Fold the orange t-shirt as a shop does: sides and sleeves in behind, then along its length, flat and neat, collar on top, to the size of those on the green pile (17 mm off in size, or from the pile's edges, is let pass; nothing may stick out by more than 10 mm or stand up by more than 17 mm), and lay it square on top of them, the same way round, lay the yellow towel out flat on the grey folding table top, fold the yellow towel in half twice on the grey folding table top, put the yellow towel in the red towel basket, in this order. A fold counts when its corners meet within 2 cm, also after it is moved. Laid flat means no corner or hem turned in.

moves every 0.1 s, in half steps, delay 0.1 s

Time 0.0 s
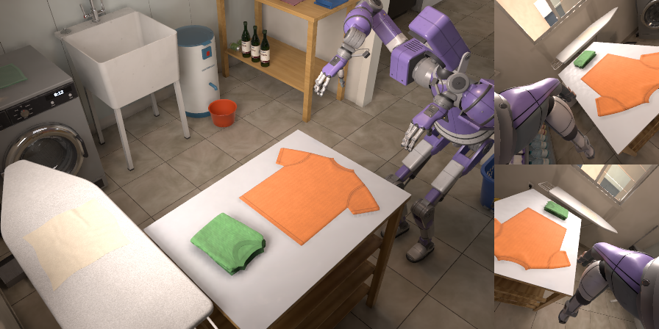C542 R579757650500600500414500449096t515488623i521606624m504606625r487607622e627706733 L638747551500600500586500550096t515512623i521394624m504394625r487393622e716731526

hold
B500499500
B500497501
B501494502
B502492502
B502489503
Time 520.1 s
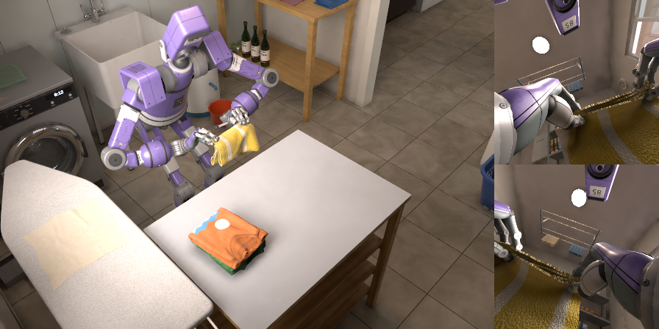C542 R456794615588500452500400500006t516532625i522553627m508553627r487548622e347806606 L484793642542500409500600500001t517463625i521446626m508448627r487452622e514792734

hold
hold
hold
hold
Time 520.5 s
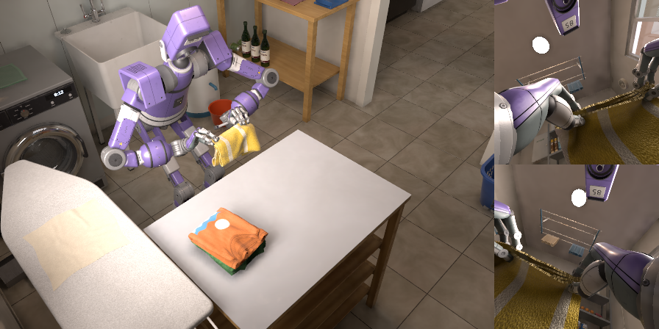C542 R456794615588500452500400500006t516532625i522553627m508553627r487548622e347806606 L484793642542500409500600500001t517463625i521446626m508448627r487452622e514792734

hold
hold
hold
hold
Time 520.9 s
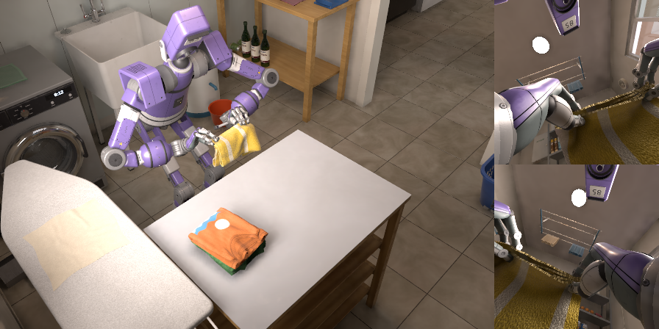C542 R456794615588500452500400500006t516532625i522553627m508553627r487548622e347806606 L484793642542500409500600500001t517463625i521446626m508448627r487452622e514792734

hold
hold
hold
hold
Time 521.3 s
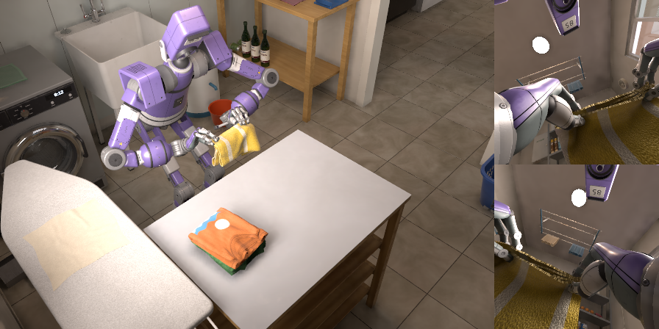C542 R456794615588500452500400500006t516532625i522553627m508553627r487548622e347806606 L484793642542500409500600500001t517463625i521446626m508448627r487452622e514792734

hold
hold
hold
hold
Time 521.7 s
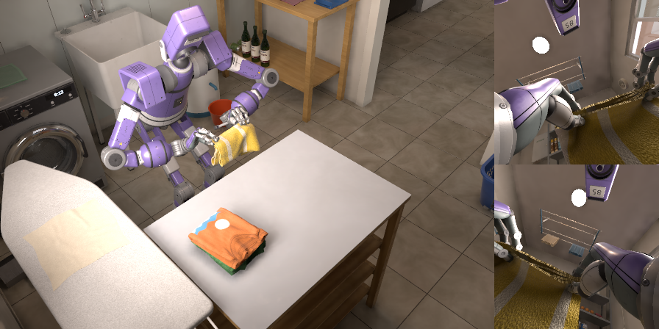C542 R456794615588500452500400500006t516532625i522553627m508553627r487548622e347806606 L484793642542500409500600500001t517463625i521446626m508448627r487452622e514792734

R500504500 L500506500
R500514500e496516507 L500514500e490522515
R500526500e493532512 L500526500502500501500e484540526
R502534501500500500500e493542512 L500536500e481552526
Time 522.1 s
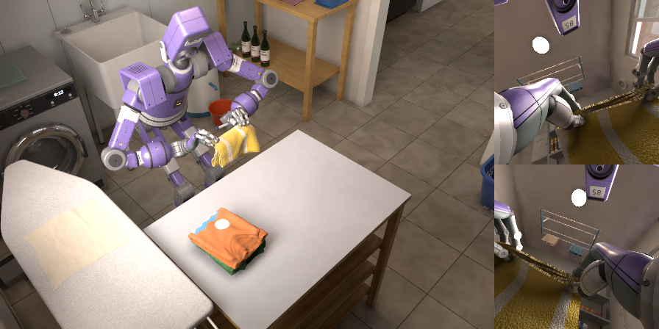C542 R456796615588500452500400500006t516532625i522553627m508553627r487548622e347807606 L484796641542500409500600500001t517463625i521446626m508448627r487452622e513794735

R500540500e495542512 L500540500e482554522
R500552500e497544510 L500550500e482556519
R500550500500500500500e498544509 L500550500e486552514
R500544500e498542506 L500544500e488550511
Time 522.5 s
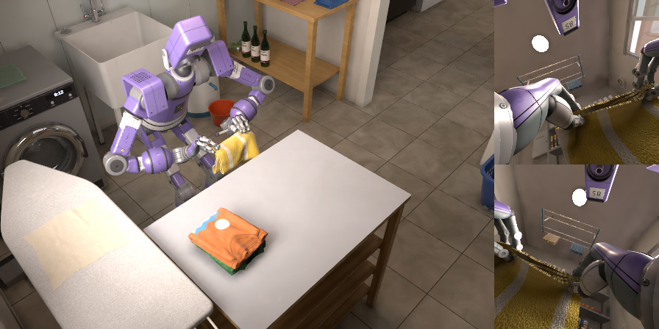C542 R456806615588500452500400500006t516532625i522553627m508553627r487548622e345816609 L484806641542501409499600501001t517463625i521446626m508448627r487452622e509805740

R500540500e497540503 L500540500e492546509
R500540500e500542503 L500542500e492546509
R500540500e500540503 L500540500e492546509
R500540500e499542502 L500540500e494546508
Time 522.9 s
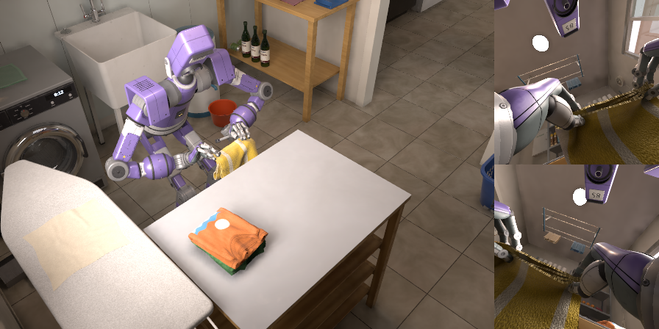C542 R456815615588501452501400500006t516532625i522553627m508553627r487548622e345825610 L484815641542501409499600501001t517463625i521446626m508448627r487452622e507816742

R500540500e499542502 L500540500e495546506
R500538500e500540500 L500538500e495544506
R501542498e500542500 L500540500e495546506
R501542498500500500500e500542500 L500542500e495546506
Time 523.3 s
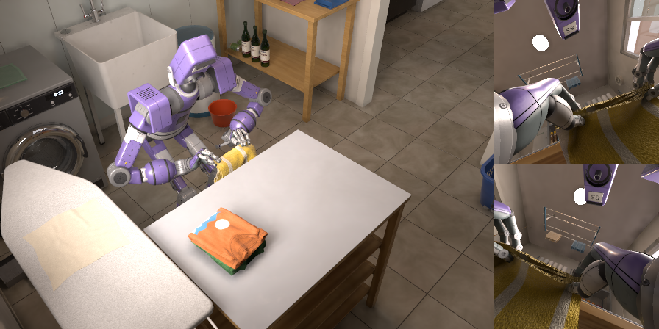C542 R456824615588501452501400500006t516532625i522553627m508553627r487548622e345834610 L484824641542501409499600500001t517463625i521446626m508448627r487452622e506826743

R500540500e500542500 L500540500e495546506
R500538500e500542500 L500538500e496546505
R500538500e501542498 L500538500e496546505
R500536500e501542498 L503536500e496544505
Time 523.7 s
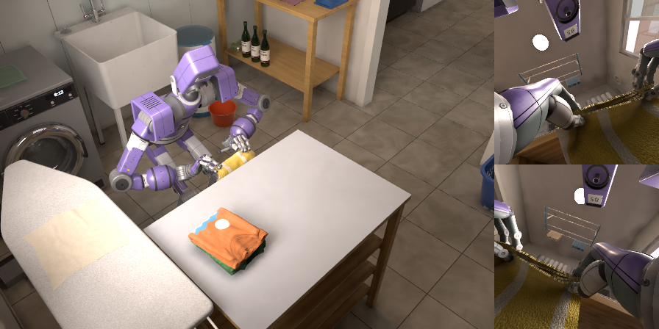C542 R456832615588501452501400500006t516532625i522553627m508553627r487548622e345844610 L484832641542501409499600501001t517463625i521446626m508448627r487452622e504837745

R500538500e501544498 L500540500e495548506
R500540500e501544498 L500542500e494550508
R500538500e500544497 L500536500e494548508
R499528502498500499500e500542497 L499526502e496544507
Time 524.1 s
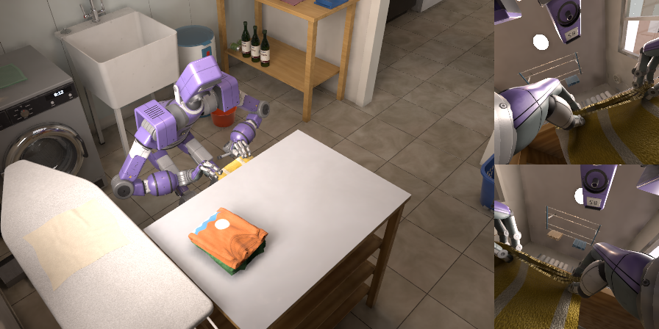C542 R456842615588501452501400500006t516532625i522553627m508553627r487548622e345853610 L484842641542501409499600501001t517463625i521446626m508448627r487452622e503847746

R499516502e498530499 L499516502498500499500e494532508
Re500514500 Le492516506
hold
hold
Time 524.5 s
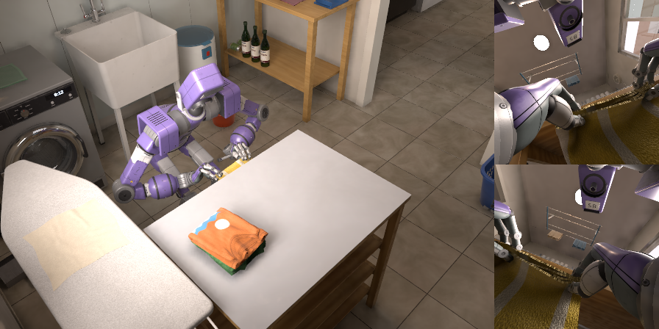C542 R456845615587500452500400500006t516532625i522553627m508553627r487548622e345860610 L484845642542500409500600500001t517463625i521446626m508448627r487452622e502854748

hold
hold
hold
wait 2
R509500486 L509502486500496500500
